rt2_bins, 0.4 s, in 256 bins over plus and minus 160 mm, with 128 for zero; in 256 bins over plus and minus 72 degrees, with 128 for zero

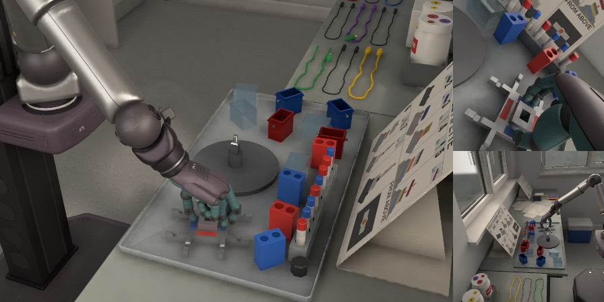R 547 -208 37, 0 0 -100, 97 25 0, 46, tips 15 16 124, 23 77 125, 6 77 125, -10 40 66, -22 39 60. Base. Camera 882 -968 778, -30 76 -58, 93 36 -1

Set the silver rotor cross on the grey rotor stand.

0 128 128 128 128 128 128 169 128 133 128 128 126 128 128 126 128 128 128 128 128 128 128 128 128 128
